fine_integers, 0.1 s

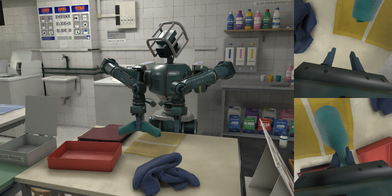R 499 -60 947, 10 1 -99, 99 2 10, 17. L 512 150 963, -1 0 -100, -100 -1 1, 45. Base. Camera 1731 385 1397, -93 -30 -22, -30 95 -2
49914,-6038,94674,21484,21992,1246,1722,51166,15026,96252,22328,-22004,-52,4506,0,0,0

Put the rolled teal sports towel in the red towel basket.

52193,-9440,94771,21125,22016,1482,877,51153,15051,96255,22341,-22019,-33,4506,-5,20,1
